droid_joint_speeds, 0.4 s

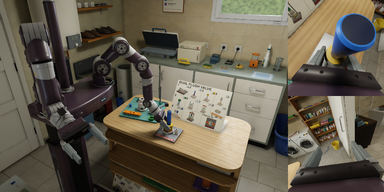R joints 31 -4 44 128 -24 -61 -169, 448 -332 1277, 94 -16 -31, -20 -98 -10, 94. L joints 42 47 75 56 152 40 2, 410 409 903, 64 17 -75, 26 -97 1, 65. Torso joints 921. Base. Camera 874 -706 1746, -45 77 -45, 86 50 -1

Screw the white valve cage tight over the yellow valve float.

[0.00, 0.00, 0.00, 0.00, 0.00, 0.00, 0.00, 0.00, 0.00, -0.49, 0.07, 0.35, -0.04, -0.06, 0.05, 0.31, 0.000, 0.000, 0.000, 0.000]
